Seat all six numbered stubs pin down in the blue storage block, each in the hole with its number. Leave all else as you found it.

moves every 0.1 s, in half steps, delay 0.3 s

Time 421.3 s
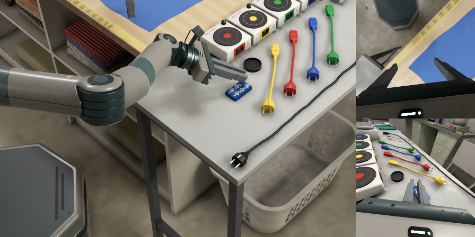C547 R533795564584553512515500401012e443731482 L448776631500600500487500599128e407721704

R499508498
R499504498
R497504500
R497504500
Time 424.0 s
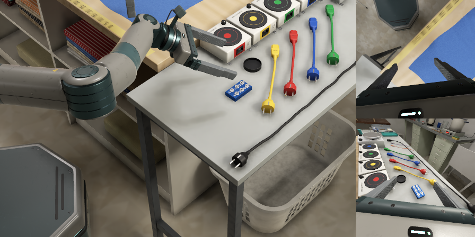C547 R520775562584553512515500401128e438717475 L448776631500600500487500599128e407721704

hold
hold
hold
hold
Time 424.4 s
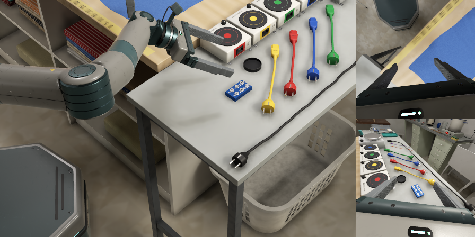C547 R519773562584553512515500401128e437716475 L448776631500600500487500599128e407721704

hold
hold
hold
hold
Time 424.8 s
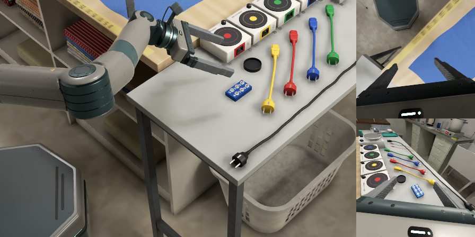C547 R519773562584553512515500401128e437716475 L448776631500600500487500599128e407721704

hold
hold
hold
hold
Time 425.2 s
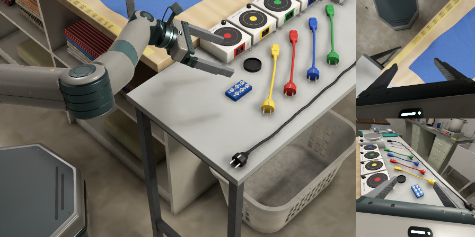C547 R519773562584553512515500401128e437716475 L448776631500600500487500599128e407721704

done
